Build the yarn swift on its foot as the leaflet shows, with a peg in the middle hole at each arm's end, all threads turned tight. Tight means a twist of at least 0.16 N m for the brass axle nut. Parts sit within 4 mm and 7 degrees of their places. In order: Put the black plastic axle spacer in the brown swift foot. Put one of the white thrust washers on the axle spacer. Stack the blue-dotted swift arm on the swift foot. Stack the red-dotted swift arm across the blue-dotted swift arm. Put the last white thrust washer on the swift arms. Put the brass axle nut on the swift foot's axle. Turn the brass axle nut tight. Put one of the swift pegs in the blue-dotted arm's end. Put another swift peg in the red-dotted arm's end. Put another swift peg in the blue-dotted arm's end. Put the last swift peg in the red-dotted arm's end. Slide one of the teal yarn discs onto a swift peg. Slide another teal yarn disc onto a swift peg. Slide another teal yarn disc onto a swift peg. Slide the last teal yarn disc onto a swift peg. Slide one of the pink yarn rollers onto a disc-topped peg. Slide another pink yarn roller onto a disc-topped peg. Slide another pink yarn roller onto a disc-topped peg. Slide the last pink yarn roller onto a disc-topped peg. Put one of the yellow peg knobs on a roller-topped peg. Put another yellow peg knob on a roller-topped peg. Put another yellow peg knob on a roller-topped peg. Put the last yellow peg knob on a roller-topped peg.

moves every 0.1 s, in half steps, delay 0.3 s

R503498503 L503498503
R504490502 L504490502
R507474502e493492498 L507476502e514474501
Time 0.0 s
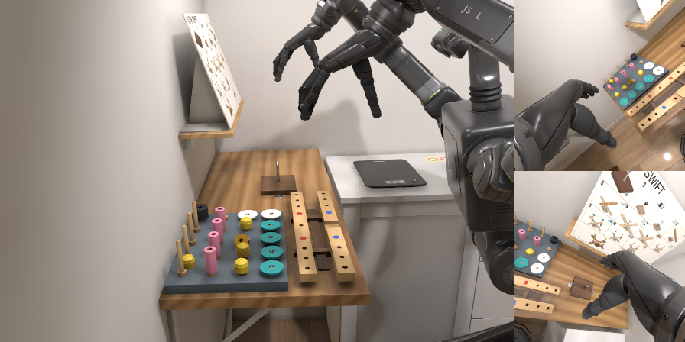C520 R522543545500600500402500522096t515488623i521606624m504606625r487607622l472604602e590528597 L531543436500600500598500478096t515512623i521394624m504394625r487393622l472396602e601533380

R508456501500500503500e492480496 L508456501500500503500e523450502
R508442501e495468494 L508442501e525432505
R507442502e497464490 L506442500e519434507
R501448502e498464488 L501446502e514438507
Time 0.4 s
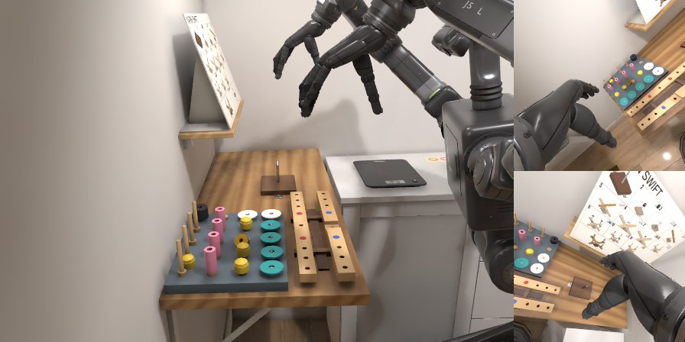C520 R523538545500600500402500522096t515488623i521606624m504606625r487607622l472604602e590526597 L532539436500600500598500478096t515512623i521394624m504394625r487393622l472396602e603528380

R498456501e498464491 L498454504e510444505
R497460503e499464493 L497458503e508446504
R497460503e500466494 L497460503e508446504
R495472504499500498500e499470498 L497468503500500500500e506450500
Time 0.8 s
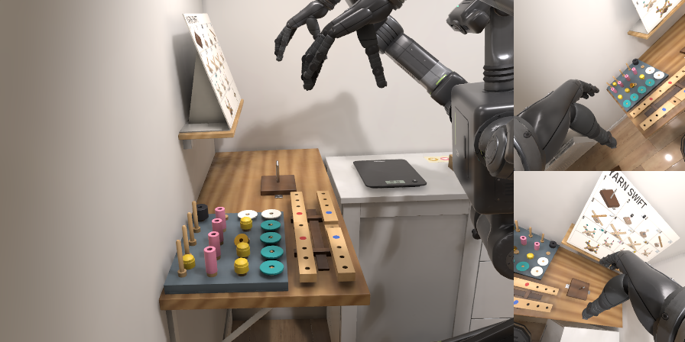C520 R524527545499600500402499522096t515488623i521606624m504606625r487607622l472604602e589519595 L532528436499600500598501478096t515512623i521394624m504394625r487393622l472396602e607515381

Re496484501 L498484504499500498500e502466499
R498498504
hold
hold
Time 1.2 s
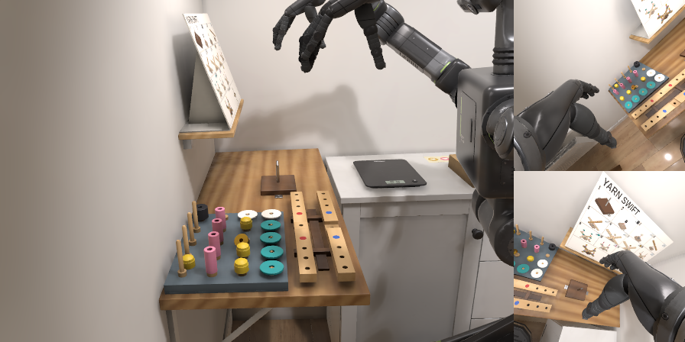C520 R523522545500600500402500522096t515488623i521606624m504606625r487607622l472604602e589514594 L532522436499600500598501478096t515512623i521394624m504394625r487393622l472396602e608507382

hold
hold
B500502500
B500507502
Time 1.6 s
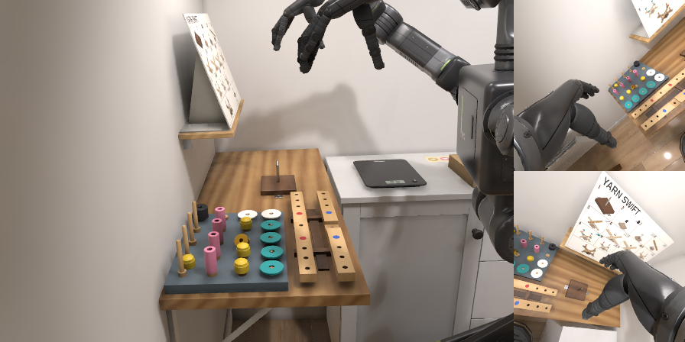C520 R522522545500600500402500522096t515488623i521606624m504606625r487607622l472604602e589513594 L531523436500600500598500478096t515512623i521394624m504394625r487393622l472396602e608506382

B499516504
B499526507
B498536508
B498544510
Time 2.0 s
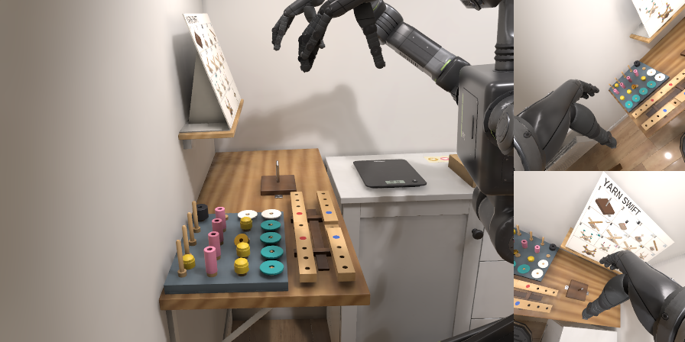C520 R522522543500600499402500521096t515488623i521606624m504606625r487607622l472604602e588513591 L531522434500600499598500479096t515512623i521394624m504394625r487393622l472396602e608506379

B497550512
B497555514
B497558514
B497562515
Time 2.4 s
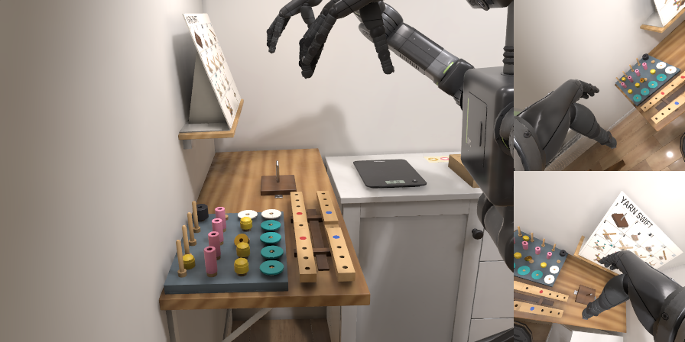C520 R517522521500600499402500518096t515488623i521606624m504606625r487607622l472604602e582513572 L530523412500600500598500482096t515512623i521394624m504394625r487393622l472396602e608506360

B497562515
B497562515
B497560515
B497557514
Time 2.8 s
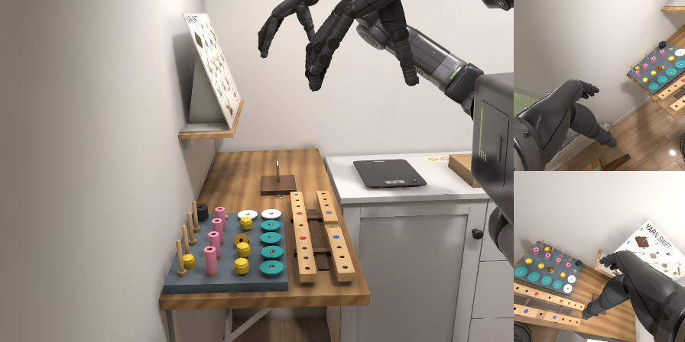C520 R512522491500600500401500514096t515488623i521606624m504606625r487607622l472604602e575513545 L530523383500600500599500486096t515512623i521394624m504394625r487393622l472396602e610506334

R502498506500500500500 L502496506500500500500 B498552513
B498546511
B498538509
B498530507
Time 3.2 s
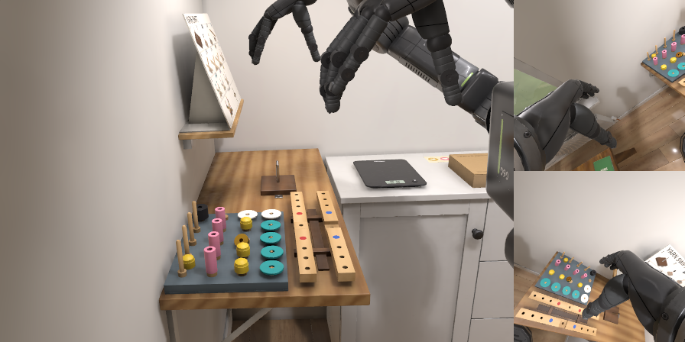C520 R509522465500600500401500510096t515488623i521606624m504606625r487607622l472604602e570513525 L531523357500600500599500490096t515512623i521394624m504394625r487393622l472396602e612506315

B499521505
B500511503
hold
hold
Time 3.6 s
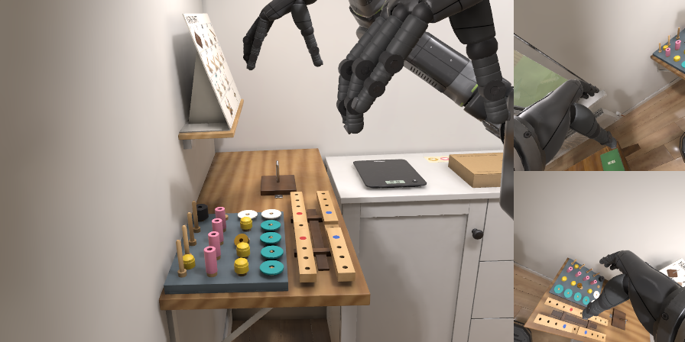C520 R508522447500600500400500508096t515488623i521606624m504606625r487607622l472604602e567513507 L532523340500600500600500492096t515512623i521394624m504394625r487393622l472396602e614505298

hold
hold
hold
hold
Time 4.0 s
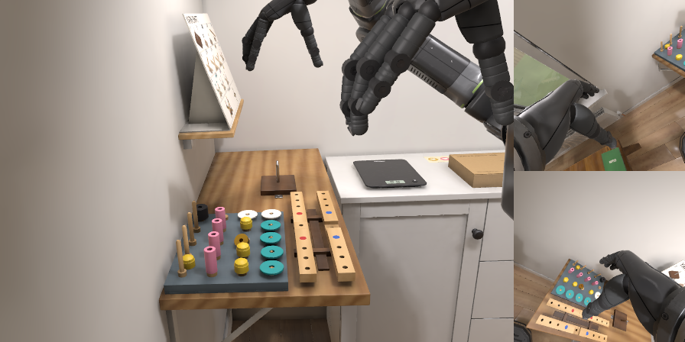C520 R507522446500600500400500508096t515488623i521606624m504606625r487607622l472604602e566513504 L532522339500600500600500492096t515512623i521394624m504394625r487393622l472396602e615505296

hold
hold
hold
hold
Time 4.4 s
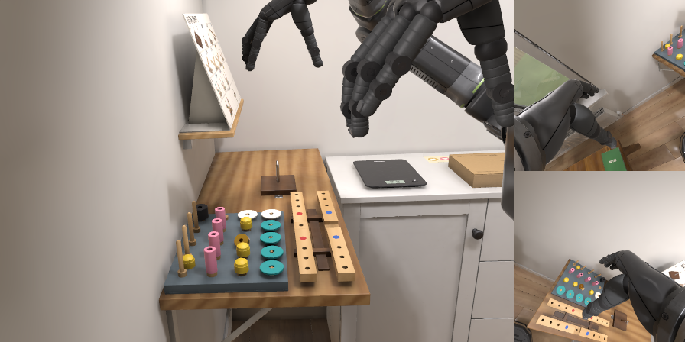C520 R507522445500600500400500508096t515488623i521606624m504606625r487607622l472604602e566513503 L532523338500600500600500493096t515512623i521394624m504394625r487393622l472396602e615506295

Ri501500500r500492501l500499501
Ri502500500m501500500r500462496l502480507
Rm502500500r502437471l505448498
Ri502500500m502500500r502446450l507437471
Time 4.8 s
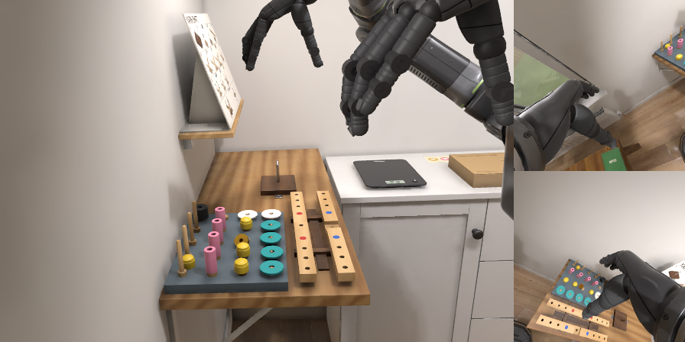C520 R507522445500600500400500508096t515488623i521606624m504606625r487607622l472604602e566513503 L532523338500600500600500493096t515512623i521394624m504394625r487393622l472396602e615506295

Rr502473451l505458452
Rr501495473l502486464
Rl500501482
Rr500501497l500501496
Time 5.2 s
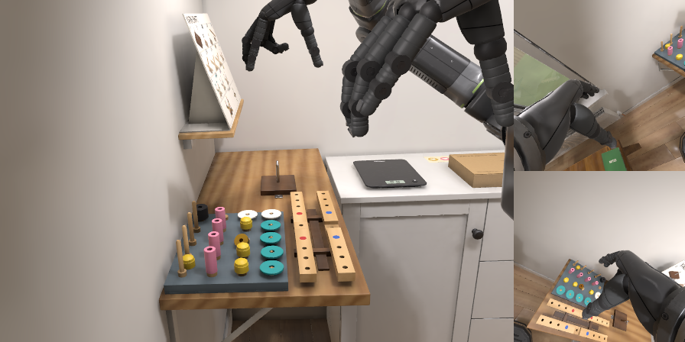C520 R507522445500600500400500508096t515488623i524605624m506606625r489540576l479538578e566513503 L532523338500600500600500493096t515512623i521394624m504394625r487393622l472396602e615506295

R495508510500502500500t500505501i500492501m500494500l501501496
R484524521498506501500t500511501i500486501m500489500
R470546539498510501500t500511501i500486500m500488500
R459566556497516503500t500512500i500489500m500488500
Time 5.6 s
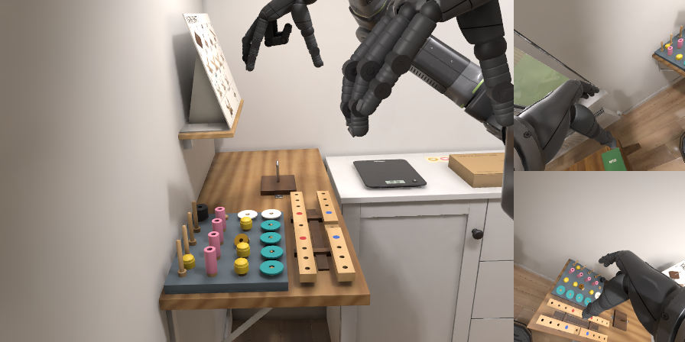C520 R507522445500600500400500508096t515489623i524603625m506605625r490540567l478539561e566513503 L532523338500600500600500493096t515512623i521394624m504394625r487393622l472396602e615506295

R452578564496522501500t500512500i500488500m500488500
R449582567494526502500t500513500i500489500m500488500
R449580564495528504500t500511500i500495500m500489500
R449580564494530505500t500504500i500497500m500495500
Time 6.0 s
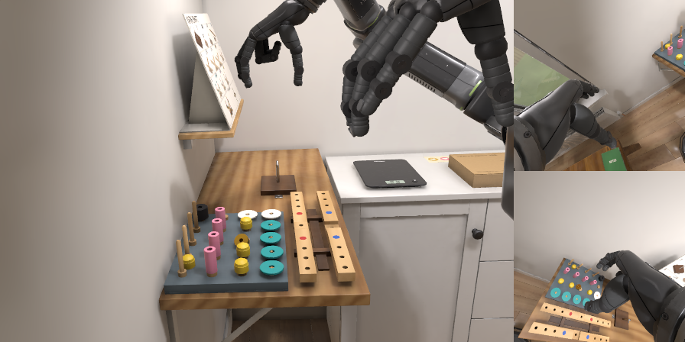C520 R501532453499600499401499516072t515502624i524588625m506591625r490541566l479539560e565518508 L532523338500600500600500493096t515512623i521394624m504394625r487393622l472396602e615506295

R449582564494532505500t500503500i500498500m500496500
R449582564494532505500
R449582567494534505500t500511499i499494499m500494499r500500498l500500498
R449582564494536505500t500501500i500499500m500499500r501500500l500499500
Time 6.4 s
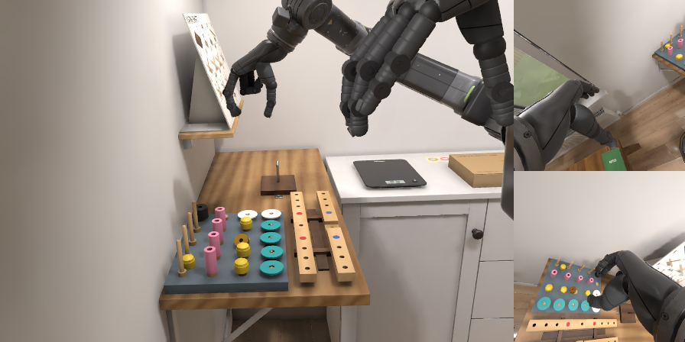C520 R489550467495600495407498537051t515513624i524579625m506580625r490541566l479539560e565530516 L532523338500600500600500493096t515512623i521394624m504394625r487393622l472396602e615506295

R449582564494536505500i500501500m500501500
R449582564494536505500t500496500r500500501l500500501
R449582564494536505500
R451580563494534505500
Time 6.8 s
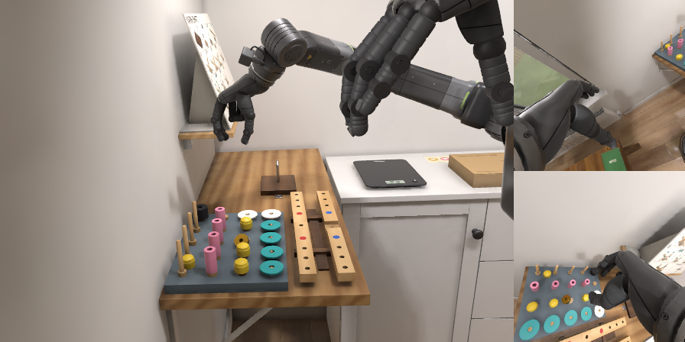C520 R479567479491599492419497558045t515517624i524576625m506577625r491540566l479539559e563538518 L532523338500600500600500493096t515512623i521394624m504394625r487393622l472396602e615506295

R451582563494534505500
R451582563494532505500
R451582560494530505500
R452584561497528505500
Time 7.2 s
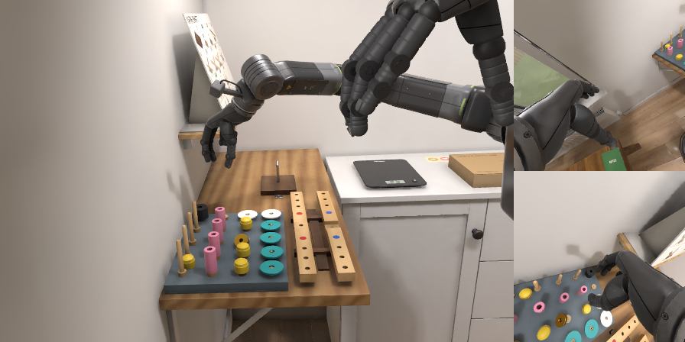C520 R469581490487599490433498574047t515516624i524578625m506578625r490540566l478539560e561544517 L532523338500600500600500493096t515512623i521394624m504394625r487393622l472396602e615506295

R456580556497524505500
R462572548497518503500
R471558537497514503500 L503498500
R483546523
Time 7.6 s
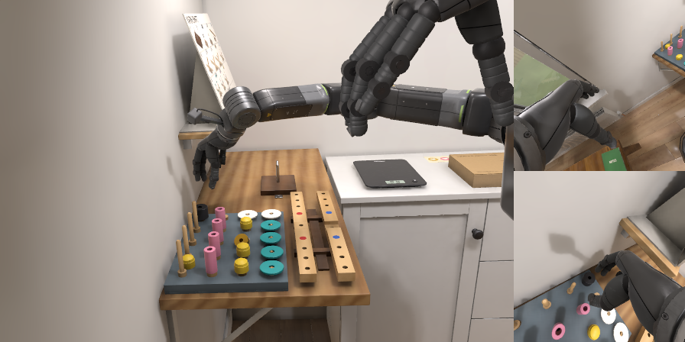C520 R459598502482598490449499586048t515516624i524578625m506578625r490540566l478539560e557552513 L532523338500600500600500493096t515512623i521394624m504394625r487393622l472396602e615506295

R492528512500504503500
hold
hold
hold
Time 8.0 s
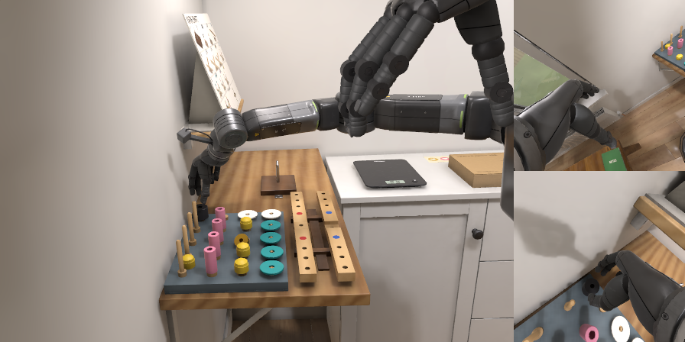C520 R454610508480598490456501590048t515516624i524578625m506578625r490540566l478539560e553559506 L531523338500600500600500493096t515512623i521394624m504394625r487393622l472396602e615506295

hold
hold
R503496500
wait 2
R501496502
hold
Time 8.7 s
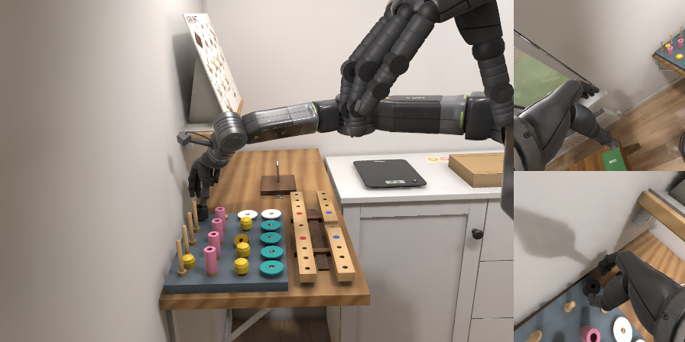C520 R454611509480597490457500590048t515516624i524578625m506578625r490540566l478539560e553560506 L531523338500600500600500493096t515512623i521394624m504394625r487393622l472396602e615506295

hold
R503516500
R504534499
R504544499
R503536500t500503500i500498500m500497500
R501520502t500505500i500495500m500495500
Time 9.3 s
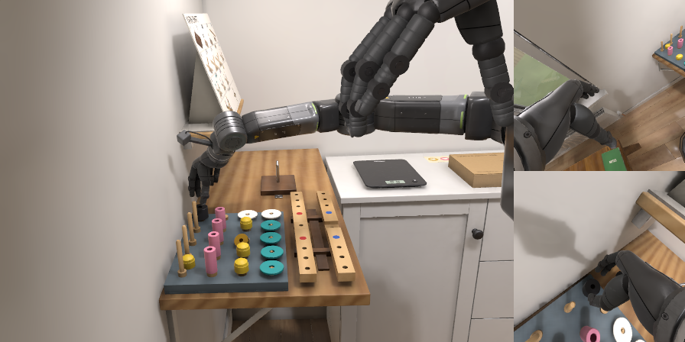C520 R453612509480597490457500590048t515516624i524578625m506578625r490540566l478539560e553561506 L532523338500600500600500493096t515512623i521394624m504394625r487393622l472396602e615506295

R503508500
R503500500t500504500i500495500m500495500
Rt500503500i500496500m500495500
R503498503500502500500t500503500i500496500m500495500
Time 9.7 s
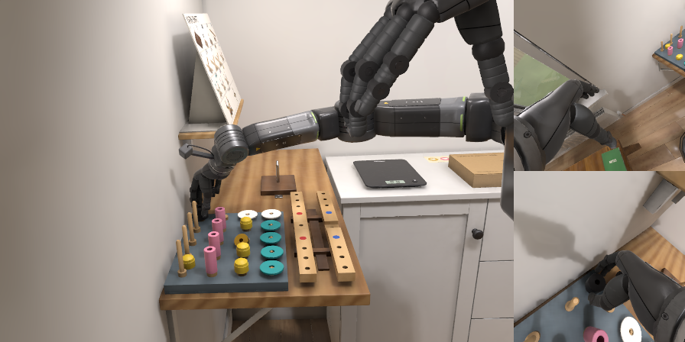C520 R454619509480597490457500590043t515518624i524576625m506576625r490540566l478539560e553564505 L531523338500600500600500493096t515512623i521394624m504394625r487393622l472396602e615506295

Rt500499500i499500500m501500500
Rt500507499i500498500m500498499r500500499l500500499
R503488500t501514497i499495499m500495498r500500497l501500497
R505472503t501518496i499492498m500493497
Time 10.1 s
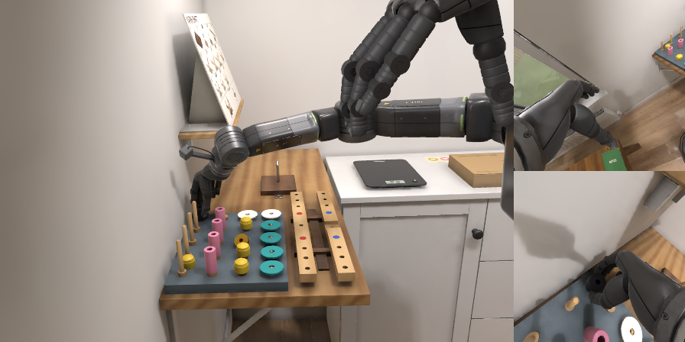C520 R454619509480597490457500590036t515520624i524571625m506570626r490540566l478539560e552564505 L532523338500600500600500493096t515512623i521394624m504394625r487393622l472396602e615506295

R522462513t501516497i499492498m500492498r500500497l501501497
R550464525t501516497i499491498m500491498r500500497l501501497
R576468543500502500500
R592472556r500500497l500500498
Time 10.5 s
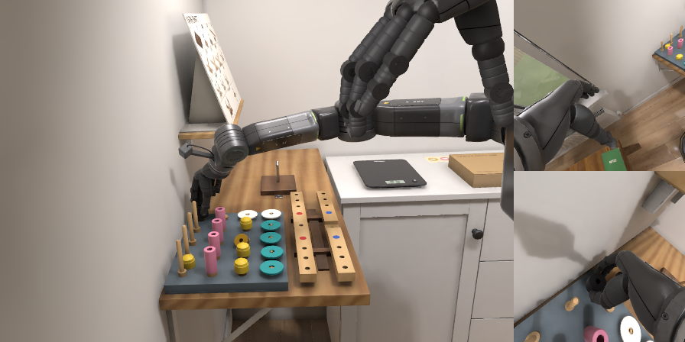C520 R454617509480597490458500591034t515522624i523571625m506570625r490540564l479539557e553563506 L531523338500600500600500493096t515512623i521394624m504394625r487393622l472396602e615506295

R597474565500502500500t501517496l500500498
R595476569499504498500r500501497l500500498
R591476573499504498500
R586476576499504498500r500501498l500501498
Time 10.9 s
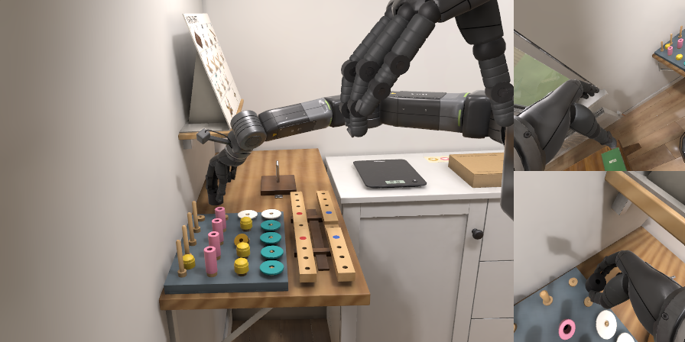C520 R469610517479597491458500591033t515522624i523571625m506570625r490540560l479540554e567558526 L532523338500600500600500493096t515512623i521394624m504394625r487393622l472396602e615506295

R584476581
R580476582500504500500
R577476587500504500500r499501499l500501499
R569476591500504500500
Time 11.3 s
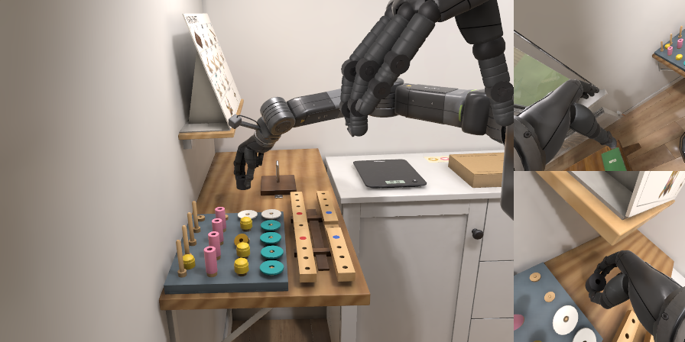C520 R486606532479597491461500592033t515522624i523571625m506570625r490541557l479541552e584556540 L532523338500600500600500493096t515512623i521394624m504394625r487393622l472396602e615506295

R562476594
R555476598499504498500
R540480597
R525486591
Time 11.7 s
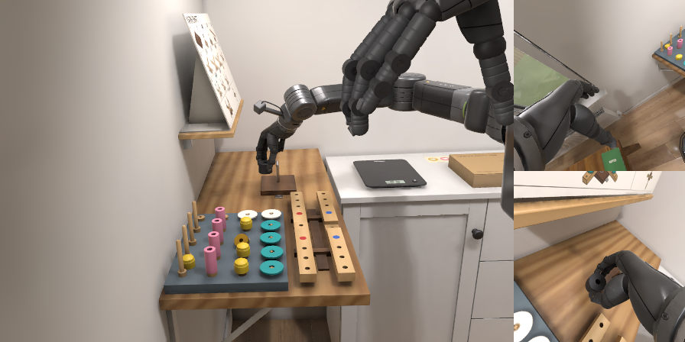C520 R499602547479597492463500593033t515522624i523571625m506570625r490542556l478542551e596556546 L532522339500600500600500493096t515512623i521394624m504394625r487393622l472396602e615506295

R508496572502502499500
R497506549
R492510525
R495506510501500502500
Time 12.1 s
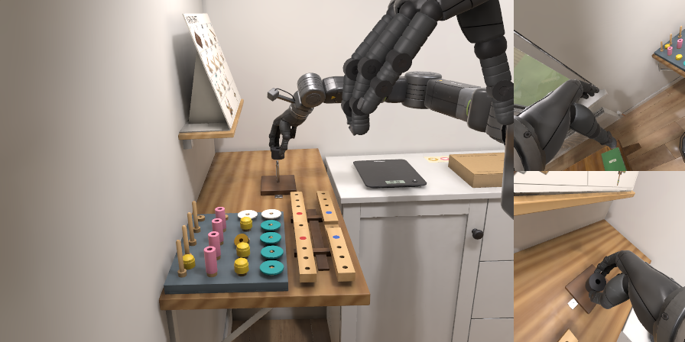C520 R507599566479597491464501593033t515522624i523571625m506570625r490542556l478542551e606556549 L532522339500600500600500493096t515512623i521394624m504394625r487393622l472396602e615506295

hold
hold
hold
hold
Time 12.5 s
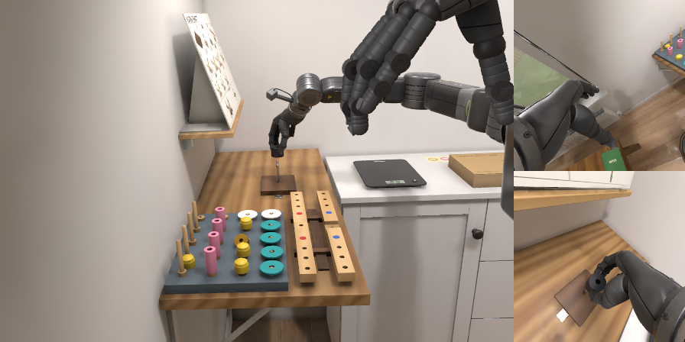C520 R507600573479597492465501594033t515522624i523571625m506570625r490542556l478542551e605557549 L532522339500600500600500493096t515512623i521394624m504394625r487393622l472396602e615506295

hold
R497500497
hold
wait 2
R500500497
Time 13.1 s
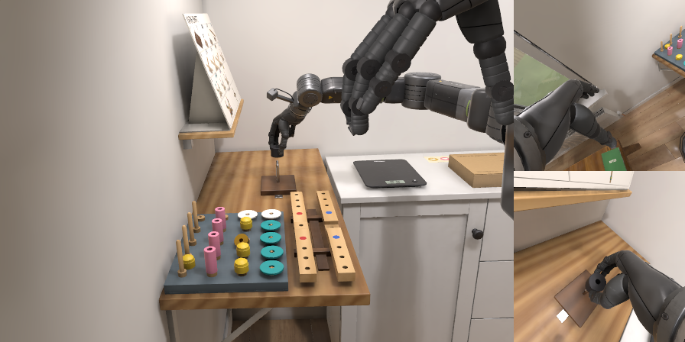C520 R507600573479597492465500594033t515522624i523571625m506570625r490542556l478542551e605557549 L532522339500600500600500493096t515512623i521394624m504394625r487393622l472396602e615506295

R500502494497500500500
R500506494
R500510497
R500516500
R500520500
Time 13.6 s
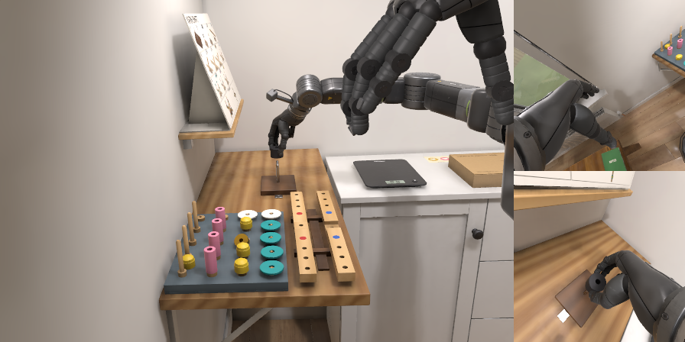C520 R507601572479597491465501594033t515522624i523571625m506570625r490542556l478542551e605557549 L532522339500600500600500493096t515512623i521394624m504394625r487393622l472396602e615506295

R500522500
R500520497
R500512497
R500504497
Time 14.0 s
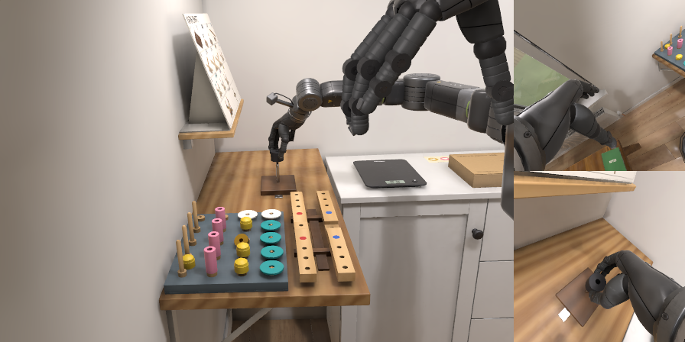C520 R507605572479597491465501594033t515522624i523571625m506570625r490542556l478542551e605558549 L532522339500600500600500493096t515512623i521394624m504394625r487393622l472396602e615506295

hold
hold
R499516498e497496500
R499536498
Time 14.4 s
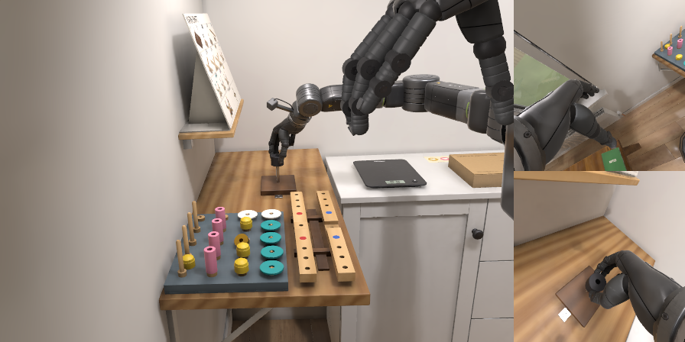C520 R507607572479597491465501594033t515522624i523571625m506570625r490542556l478542551e605558549 L532522339500600500600500493096t515512623i521394624m504394625r487393622l472396602e615506295

R499554498
R502556499
R502550499
R499536498t500513498i500494499m499494498r500501500
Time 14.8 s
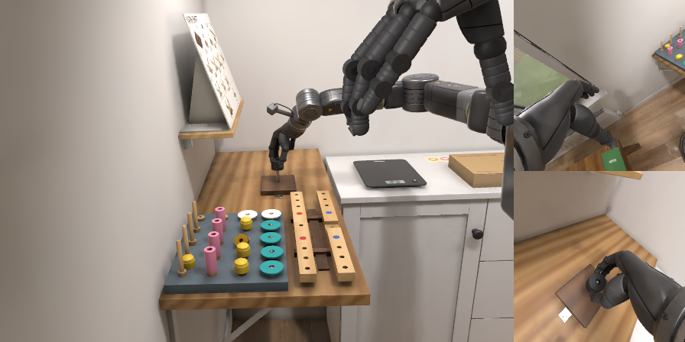C520 R507613572479597491465501594033t515522624i523571625m506570625r490542556l478542551e605559549 L532522339500600500600500493096t515512623i521394624m504394625r487393622l472396602e615506295

R499518498t500504499i500498499m500498499
Rt500499500i500501500m500501500r500499500
R502496499t500499500r500499500
R502494499t500499500i500502500m500502500
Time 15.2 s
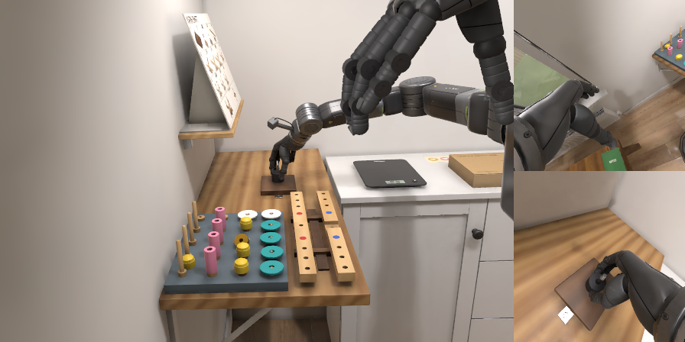C520 R506621572479597491465501594034t515522624i524571625m506570625r490542556l478542551e604560549 L532522339500600500600500493096t515512623i521394624m504394625r487393622l472396602e615506295

Rt500498500i500503500m500502500
R500488497t500495500i500506500m500507500r500500501l500499501
R500464497i500504500r500498503l500499503
R500436500t500497500i500503500m500504500r500499506l501497504
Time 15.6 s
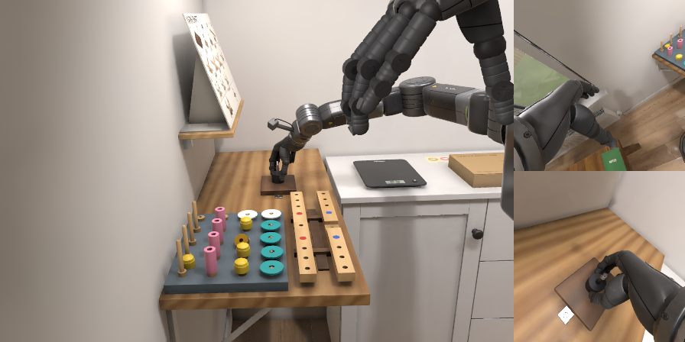C520 R507621572479597491465501594038t515520624i524573625m506572625r490542556l478542551e604561549 L532522339500600500600500493096t515512623i521394624m504394625r487393622l472396602e615506295

R500420500l501498505
R500426497r500500503
R500450497r500500502
R499478498r500500502l500500502
